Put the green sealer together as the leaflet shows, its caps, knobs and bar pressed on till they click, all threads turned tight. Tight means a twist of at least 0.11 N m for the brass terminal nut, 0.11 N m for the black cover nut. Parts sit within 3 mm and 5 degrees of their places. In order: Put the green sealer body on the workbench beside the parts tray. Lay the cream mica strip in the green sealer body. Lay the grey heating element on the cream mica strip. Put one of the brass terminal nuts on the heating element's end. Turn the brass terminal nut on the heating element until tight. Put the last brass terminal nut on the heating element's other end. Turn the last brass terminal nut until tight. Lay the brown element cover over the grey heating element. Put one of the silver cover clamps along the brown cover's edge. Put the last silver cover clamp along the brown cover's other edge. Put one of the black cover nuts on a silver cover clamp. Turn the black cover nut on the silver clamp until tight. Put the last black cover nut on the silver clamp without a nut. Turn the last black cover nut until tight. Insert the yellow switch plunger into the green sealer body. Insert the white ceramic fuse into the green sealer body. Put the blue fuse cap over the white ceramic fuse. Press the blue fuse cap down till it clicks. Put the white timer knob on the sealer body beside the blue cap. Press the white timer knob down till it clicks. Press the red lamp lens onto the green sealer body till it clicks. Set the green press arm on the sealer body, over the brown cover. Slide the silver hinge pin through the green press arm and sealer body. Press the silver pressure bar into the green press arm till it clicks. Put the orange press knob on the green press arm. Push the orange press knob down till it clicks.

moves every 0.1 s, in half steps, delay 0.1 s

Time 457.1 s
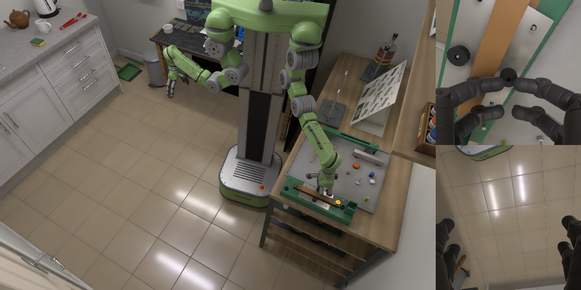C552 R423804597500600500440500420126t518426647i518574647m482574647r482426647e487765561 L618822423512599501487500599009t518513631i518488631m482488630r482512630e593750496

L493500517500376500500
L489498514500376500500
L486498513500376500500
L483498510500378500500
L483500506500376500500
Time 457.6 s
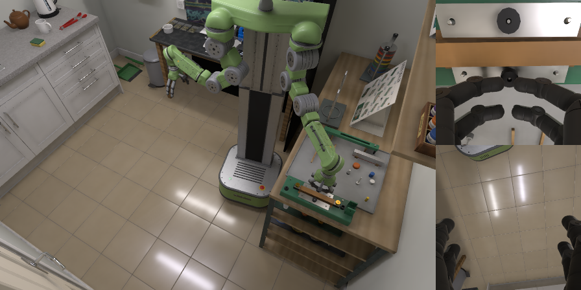C552 R423804597500600500440500420126t518426647i518574647m482574647r482426647e487765561 L615821427504599512406500533009t518513631i518488631m482488630r482512630e595744493

L482500500500376500500
L483498497500384500500
L490498498501426502500
Le499546512
L501500502500496500500
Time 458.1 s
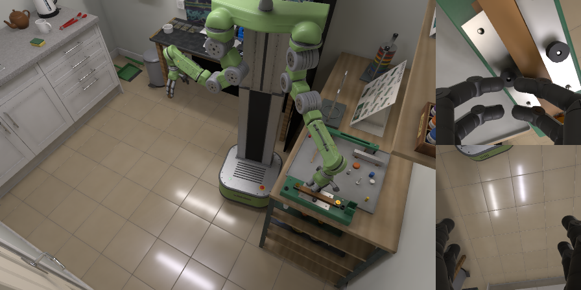C552 R423804597500600500440500420126t518426647i518574647m482574647r482426647e487765561 L611821427493599511414500448009t518513631i518488631m482488630r482512630e596740492

hold
Le495548513
hold
hold
L501510502
L501520502500508500500
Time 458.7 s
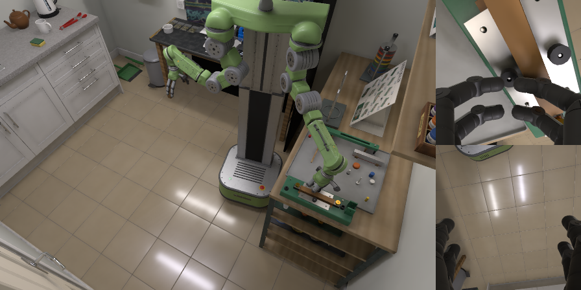C552 R423804597500600500440500420126t518426647i518574647m482574647r482426647e487765561 L611822427494599511414500449008t518512629i518488630m482488630r482512630e596741492

L506516504498548501500
L514514506500592500500
L518514505503618501500t500501502i500500502
L519514502503624501500
L519514498503626501500t500502503i500499503
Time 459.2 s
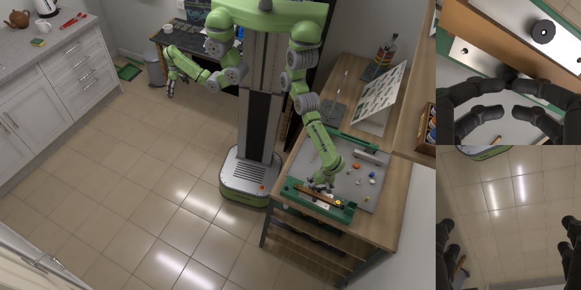C552 R423804598500600500440500420126t518426647i518574647m482574647r482426647e487766561 L615823427503599511402500521007t518512629i518488629m482488630r482512630e595744493

L517514494502626499500
L514514491504624498500t500502504
L510514489504624498500i500498503
L507514488504626498500i500498504
L504514485502626499500t500503504i500497504
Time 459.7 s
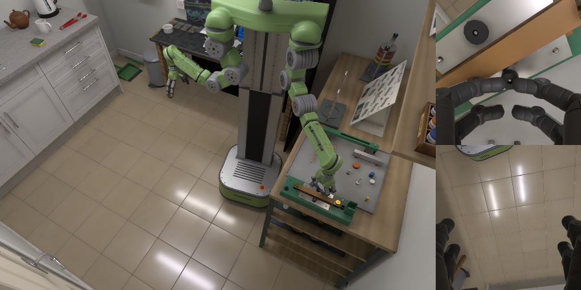C552 R423804597500600500440500420126t518426647i518574647m482574647r482426647e487766561 L618822423511599501486501599007t518511630i518489630m482488630r482512630e594750496

L499514485501624497500t500503504
L498516486501624497500t500503504
L494516487501624497500
L490516489501624497500t500504504
L488516493501624497500i500496503
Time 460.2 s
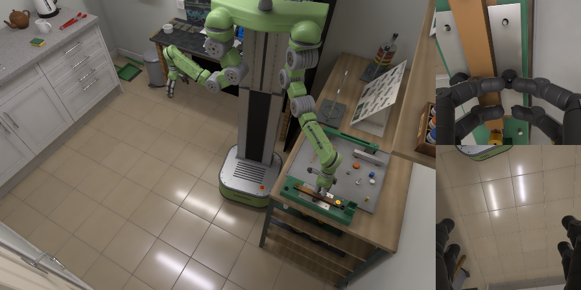C552 R423805598500600500440500420126t518426647i518574647m482574647r482426647e487766561 L616822419507599490582500557007t519511630i518489630m482488630r482512630e593754499

L487516495499626498500t500505505i500496504
L484516499500626500500
L483516502500624500500i500496504
L485516505500624500500
L486516509500624500500t499506505i500495504
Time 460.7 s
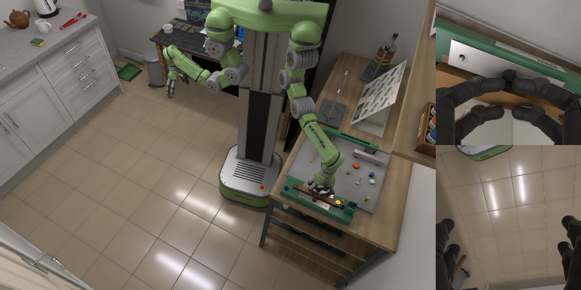C552 R423805598500600500440500420126t518426647i518574647m482574647r482426647e487766561 L611822418495599490588500453007t519511630i518488630m482488630r482512630e594757499

L488516512498626501500
L489514514499618503500t500507505
L494506510499576503500t500507505
L500496504501524502500t500507505
L505496496501458502500
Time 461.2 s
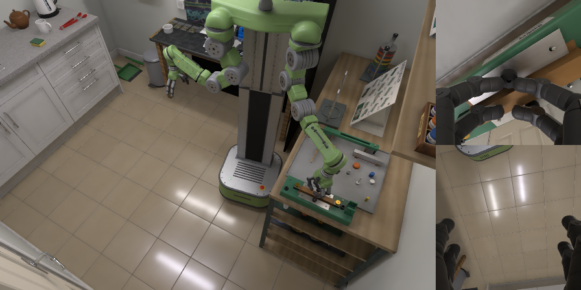C552 R423804597500600500440500420126t518426647i518574647m482574647r482426647e487766561 L609821420490599495544500410015t518516634i518485633m482488630r482512630e595758497

L509500491498406501500
L513500489498382501500t500498497i500502498
L514500491498378501500t500495496i500503498
L517498494500378500500i500503497
L519498498500376500500t500497498i500503497
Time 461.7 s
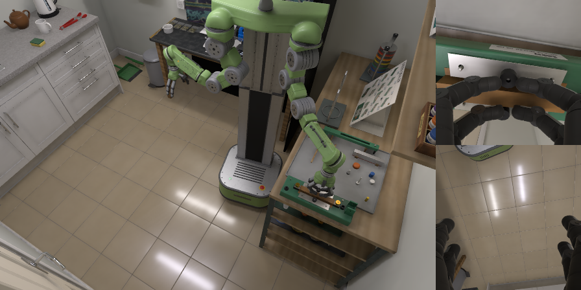C552 R423804597500600500440500420126t518426647i518574647m482574647r482426647e487765561 L613822418499599488600500494011t518513632i518486631m482488630r482512630e594756499

L519500502500376500500
L517500507500378500500i500501499
L517500512500378500500i500501500
L513498514500376500500
L510498515500376500500i500500501
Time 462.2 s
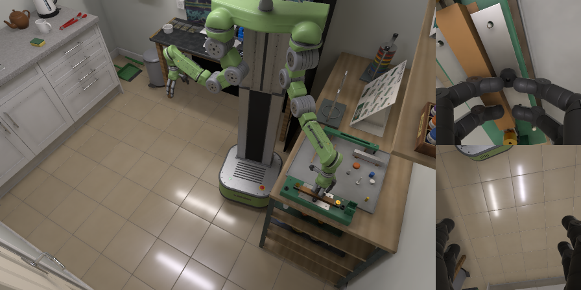C552 R423804597500600500440500420126t518426647i518574647m482574647r482426647e487765561 L617822420510599493560500580009t518512631i518488630m482488630r482512630e593753499

L506500517500376500500
L505500520500376500500
L501500520500378500500
L495498518500378500500
L491500518500376500500
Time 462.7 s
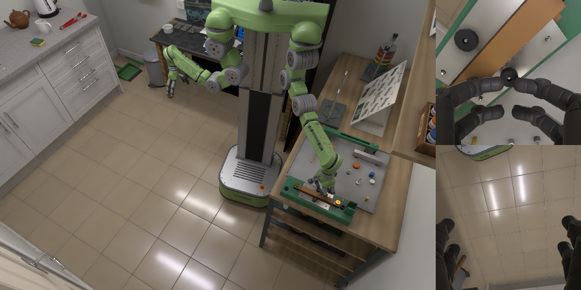C552 R423804597500600500440500420126t518426647i518574647m482574647r482426647e487765561 L618822425511599506456500590009t518512631i518487631m482488630r482512630e594747495

L489498514500376500500
L486500513500376500500
L484498508500376500500
L482500504500378500500
L482498500500378500500
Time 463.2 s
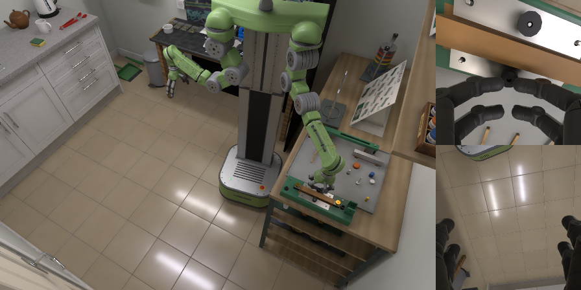C552 R423804597500600500440500420126t518426647i518574647m482574647r482426647e487765561 L613822427499599512401500490009t518512631i518487631m482488630r482512630e595741492

L484500499500384500500
L490498498500424500500
Le498550514
hold
hold
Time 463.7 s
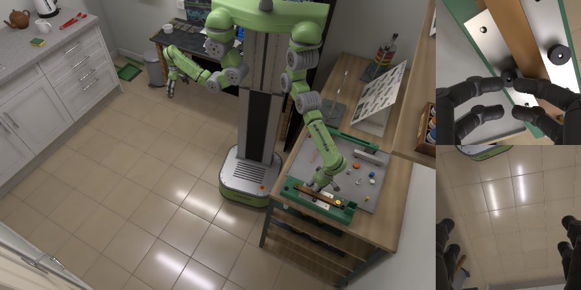C552 R423804597500600500440500420126t518426647i518574647m482574647r482426647e487765561 L611822427494599511415501448009t518512631i518487631m482488630r482512630e596740492

L501510502
L502520504498508501500
L507518505498548501500
L512514507501594502500
L518514505504618500500t500502502
L519514502504624500500t500502503
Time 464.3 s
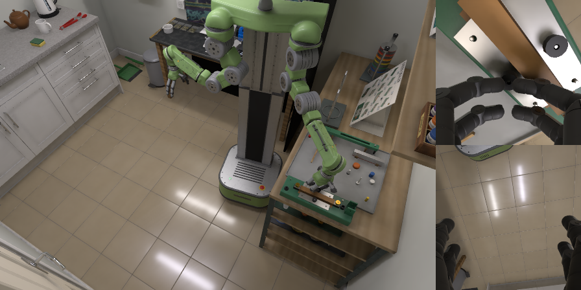C552 R423804598500600500440500420126t518426647i518574647m482574647r482426647e487766561 L613823427499599511401500489006t518511629i518488629m482488630r482512630e595743492

L518514500502626499500i500498503
L516514497502626499500t501503504
L514514493504626498500i500497504
L513514489504624498500
L509514487504624498500t500504505i500496504
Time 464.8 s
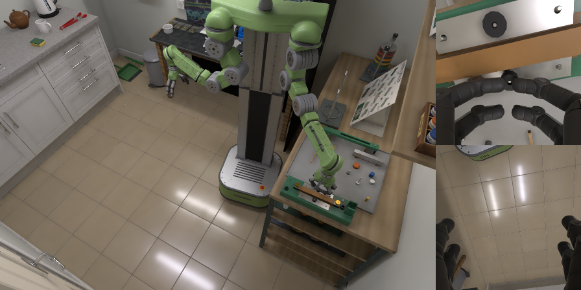C552 R423804598500600500440500420126t518426647i518574647m482574647r482426647e487766561 L617823424510599504454501589006t519511629i518489629m482488630r482512630e594749495

L505514487502626499500t500504505i500496504
L502514486501626497500
L498514487501624497500t500505505i500495504
L496516487501624497500
L492516488501626497500t499506505i500494504
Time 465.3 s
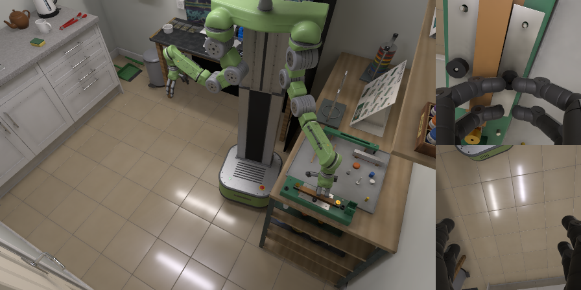C552 R423805598500600500440500420126t518426647i518574647m482574647r482426647e487766561 L617823420509599493559501581006t519511630i518489630m482488630r482512630e593753498

L489516492499626498500
L487516495499624498500i500494504
L486516498499624498500t500507506i500494505
L485516501499626498500
L485516505500626500500t500508506
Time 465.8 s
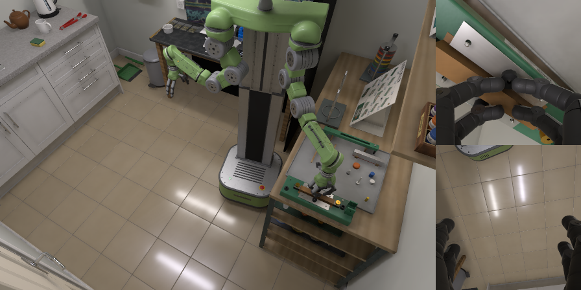C552 R423805598500600500440500420126t518426647i518574647m482574647r482426647e487766561 L613822418499599488600500495007t518511630i518488630m482488630r482512630e594757499

L485516510500624500500
L486518513500624500500
L490516516498618501500
L494506512499576503500t500508505
L500498504501524502500
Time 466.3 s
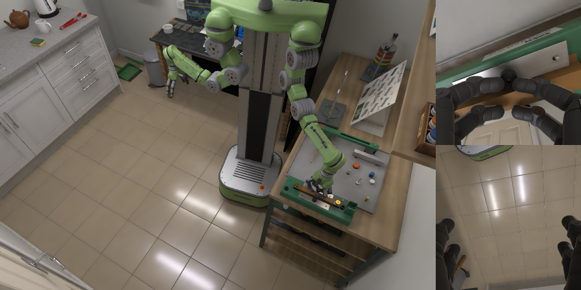C552 R423804598500600500440500420126t518426647i518574647m482574647r482426647e487766561 L609822421490599495543499410010t518513631i518487631m482488630r482512630e595758498

L505498496501458502500
L509500491501408502500t500501501
L513500489499382503500t500495497i500499501
L514502491498376501500t500494495
L517500494500376500500t500495496i500503497
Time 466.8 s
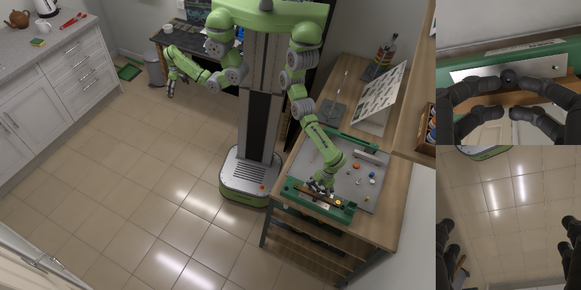C552 R423804597500600500440500420126t518426647i518574647m482574647r482426647e487765561 L611822418494599490588500452017t518516633i518483634m482488630r482512630e594757499

L517500498500378500500i500504496
L519498502500378500500
L519500507500376500500i500503498
L517500512500376500500
L513498514500378500500
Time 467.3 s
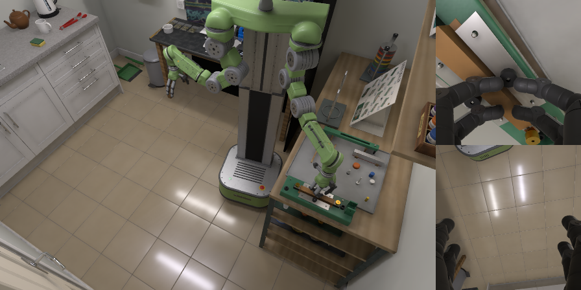C552 R423804597500600500440500420126t518426647i518574647m482574647r482426647e487765561 L616822419508599491576500566009t518513630i518487630m482488630r482512630e593753499

L510498517500378500500
L508500516500376500500
L504500518500376500500
L499500521500378500500
L495498518500376500500
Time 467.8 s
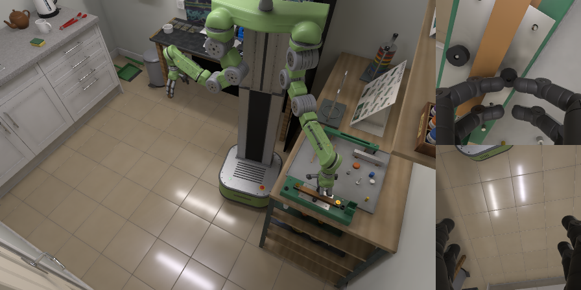C552 R423804597500600500440500420126t518426647i518574647m482574647r482426647e487765561 L618822424512599503476500597009t518512630i518488630m482488630r482512630e593749496

L491500518501376502500
L489498514501376502500
L486500513500378500500
L484498508500378500500
L483500506500376500500
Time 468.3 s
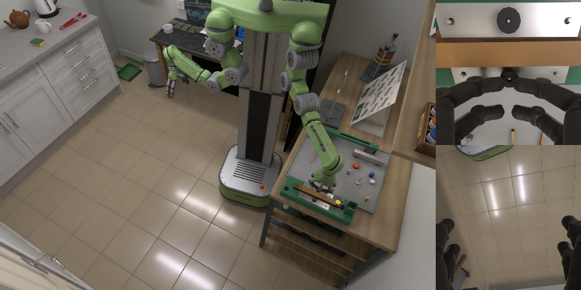C552 R423804597500600500440500420126t518426647i518574647m482574647r482426647e487765561 L615822427504599511406500533009t518512630i518488630m482488630r482512630e595743493

L482498500500376500500
L484498499501384502500
L490498498501426502500
L498500501500470500500
Le497552508
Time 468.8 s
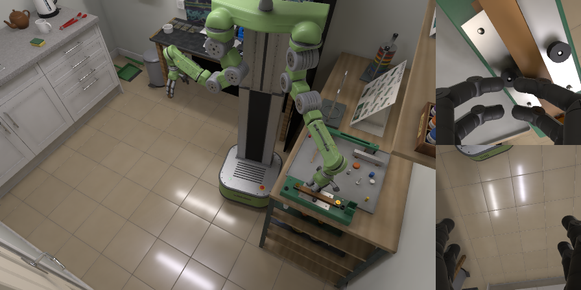C552 R423804597500600500440500420126t518426647i518574647m482574647r482426647e487765561 L611822427493599510415500448009t518512630i518488630m482488630r482512630e596740492

Le497552508
hold
hold
L498510501
L501520502500508500500
L506516504500550500500
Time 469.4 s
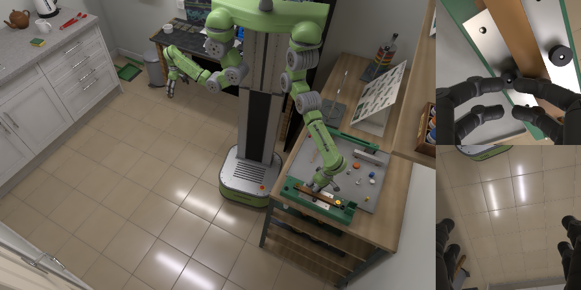C552 R423804597500600500440500420126t518426647i518574647m482574647r482426647e487765561 L611823426494599510414500450007t518512629i518488629m482488630r482512630e596741492

L514514506503594501500t500501502i500499502
L520514504503618501500
L521514501503624501500t500502503i500498503
L520514499502626499500t500502504i500497504
L516514497504626498500t500503504
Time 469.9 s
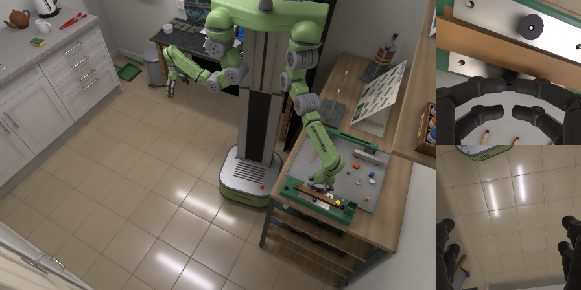C552 R423804597500600500440500420126t518426647i518574647m482574647r482426647e487766561 L616823426506599509415501552005t518511629i518490629m482488630r482512630e595745493

L514514493504624498500t500503504i500496504
L514514491504624498500t500504505i500496504
L510514489502624499500i500495505
L506514486502626499500
L504514485501626497500t500505505i500494505
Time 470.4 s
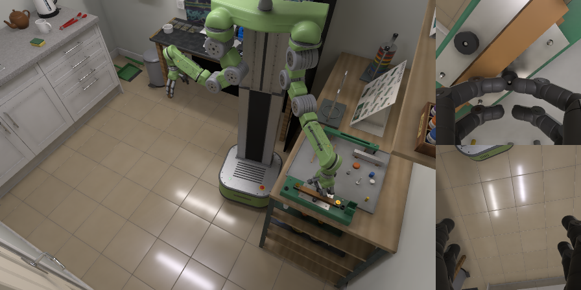C552 R423805598500600500440500420126t518426647i518574647m482574647r482426647e487766561 L618823422511599498508501600005t518511629i518489630m482488630r482512630e594751497

L500516487501624497500t500505505
L496516487501624497500t500506506
L492516488501624497500i500494505
L489516492501626497500i500493505
L487516495499624498500t500507506
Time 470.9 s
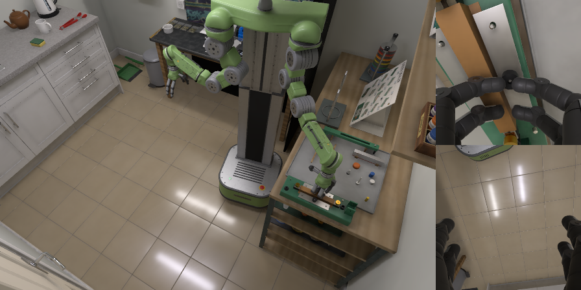C552 R423805598500600500440500420126t518426647i518574647m482574647r482426647e487766561 L615823418505599490588501548006t519511630i518489630m482488630r482512630e594755499

L486516498499624498500i500493505
L485516501499626498500t500508506
L485518505500626500500i500493505
L485518510498624501500
L486518513498624501500t500508506
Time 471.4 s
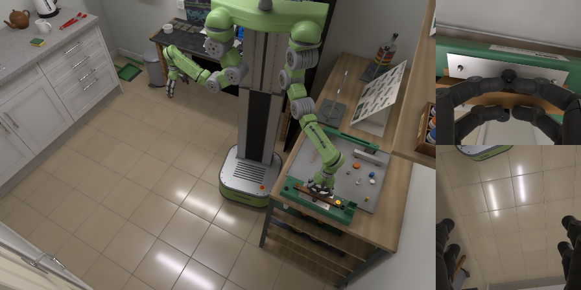C552 R423805598500600500440500420126t518426647i518574647m482574647r482426647e487766561 L611822419494599490582500443008t519511630i518487630m482488630r482512630e594758498

L489516514501618502500t500509506
L496506511501576502500
L500498504499524503500
L505498496499458503500
L508500489499408503500t500500499
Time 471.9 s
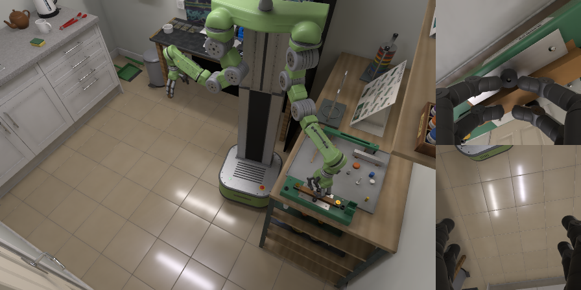C552 R423804597500600500440500420126t518426647i518574647m482574647r482426647e487766561 L610822420490599493559500419021t519520636i518482635m482488630r482512630e595758498

L513498489500382500500t500495496i500503498
L516498492500378500500t500494495i500505496
L518498496500376500500t500495497i500505496
L518500500500376500500i500504497
L519498502500378500500
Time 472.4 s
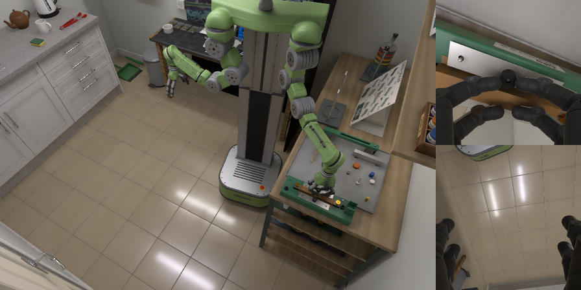C552 R423804597500600500440500420126t518426647i518574647m482574647r482426647e487765561 L614822418501599488600500505011t519513631i518486631m482488630r482512630e594756499

L519500507500378500500
L516500510500376500500
L513500514500376500500
L510498517500378500500
L506498517500376500500
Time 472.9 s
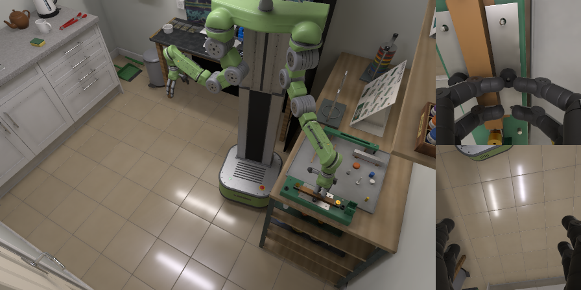C552 R423804597500600500440500420126t518426647i518574647m482574647r482426647e487765561 L618822421511599495541500591009t519512631i518488630m482488630r482512630e593752498

L502500519500376500500
L501500520500378500500
L495498518500378500500
L493500517500376500500
L489500514500376500500
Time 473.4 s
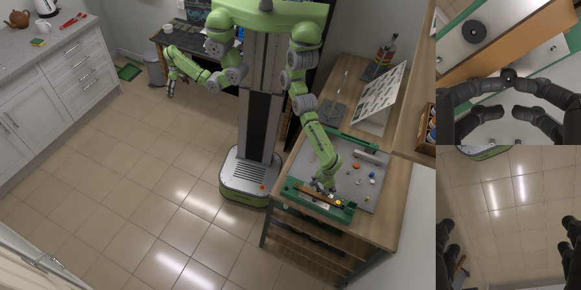C552 R423804597500600500440500420126t518426647i518574647m482574647r482426647e487765561 L617822425510599507437500578009t519512631i518488630m482488630r482512630e594746495

L486500513501376502500
L484498508501376502500
L483498506500376500500
L482498500500378500500
L484500499500386500500
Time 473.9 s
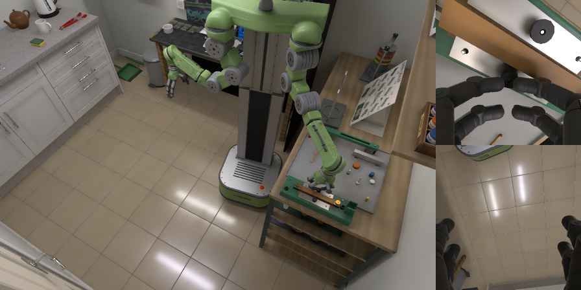C552 R423804597500600500440500420126t518426647i518574647m482574647r482426647e487765561 L612822427498599512402500479009t519512631i518488630m482488630r482512630e595741492

L490500498500426500500
L496500500500470500500
L498500501501494502500
L501498502
hold
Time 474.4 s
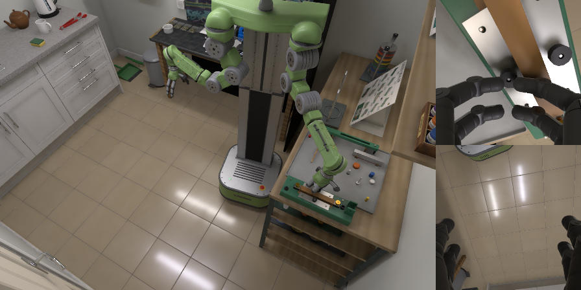C552 R423804597500600500440500420126t518426647i518574647m482574647r482426647e487765561 L611822427493599511415500448009t519512631i518488630m482488630r482512630e596741492

L501500502
L501508502
L501516502499508498500
L506514504499550498500
L514512506500594500500
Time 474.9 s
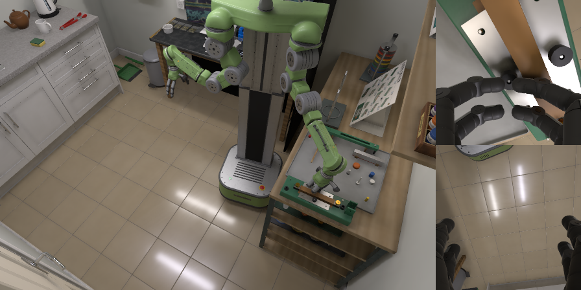C552 R423804597500600500440500420126t518426647i518574647m482574647r482426647e487765561 L612823427496599510408500460006t519511629i518488629m482488630r482512630e595742492

L519512507503618501500t500502502i500499502
L519512502502624499500t500503502
L518512500502626499500t500503503i500498503
L516510497504626498500
L514510493504624498500t500503504i500497504
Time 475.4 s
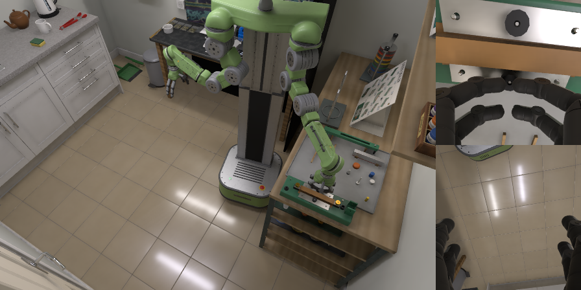C552 R423804597500600500440500420126t518426647i518574647m482574647r482426647e487766561 L616823426507599508421501561006t519511629i518489629m482488630r482512630e594747494

L513512489504624498500t500504504i500496504
L510512489502624499500
L506512488502626499500t499504504i500495504
L502512486501626497500i500495504
L498512486501626497500t499504504i500495504
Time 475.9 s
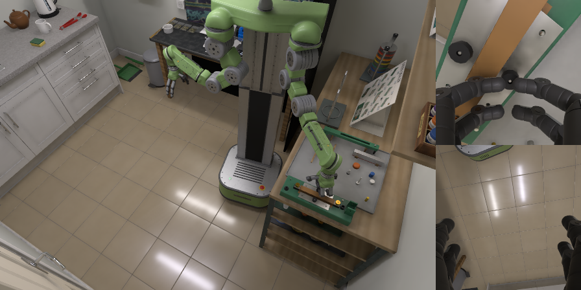C552 R423804597500600500440500420126t518426647i518574647m482574647r482426647e487766561 L618823421511599495530501595007t518512630i518489630m482488630r482512630e593752497

L494512487501624497500t500505505
L490514489501624497500i500495504
L488514493501624497500i500495504
L487514495501626497500i500495504
L485514501499626498500
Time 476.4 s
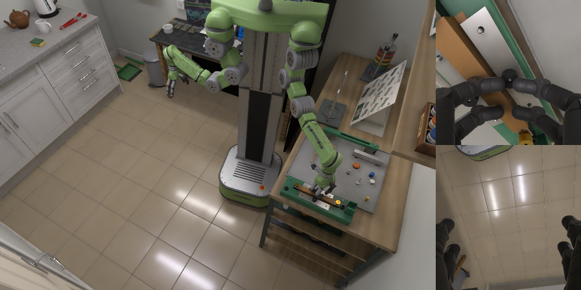C552 R423804597500600500440500420126t518426647i518574647m482574647r482426647e487766561 L614823418502599488599500516008t518512630i518488630m482488630r482512630e593756499

L484514503500626500500t500505505i500495504
L486516507500624500500
L487516511500624500500t500506504
L487516515500624500500
L490514516500618500500
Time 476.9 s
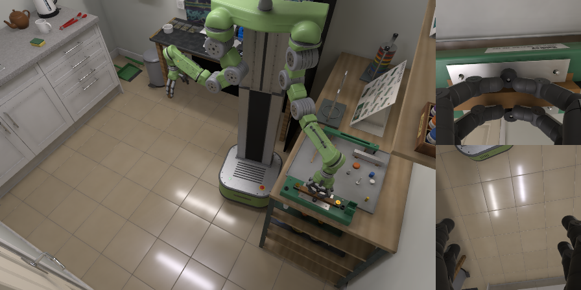C552 R423805598500600500440500420126t518426647i518574647m482574647r482426647e487766561 L610823419492599492568499427009t518512631i518487631m482488630r482512630e594758498

L495504513501578502500
L501496506501524502500
L506496495499458503500
L510498489499406503500i500501499
L513498489498382501500t500497498i500504497
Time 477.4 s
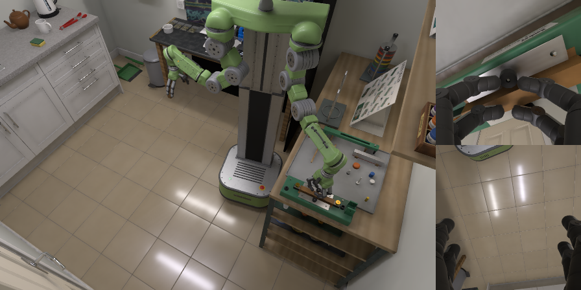C552 R423804597500600500440500420126t518426647i518574647m482574647r482426647e487766561 L610822419491599492567500426018t518518634i518483634m482488630r482512630e595758498

L514496493500378500500t500495496i500504496
L516498497500378500500i500505496
L519500498500378500500i500503498
L519500502500378500500i500501500
L519500507500376500500
